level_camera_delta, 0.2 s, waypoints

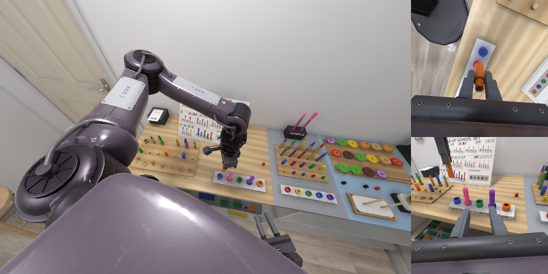R 223 627 75, -17 22 96, 99 0 17, 33. L 88 568 275, -1 100 -1, -11 1 99, 18. Base. Head 34 53. Camera 770, 0 80 60, 100 0 0

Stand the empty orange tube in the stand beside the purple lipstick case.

R500500500500500501500 L554499487500498499482 B500500500
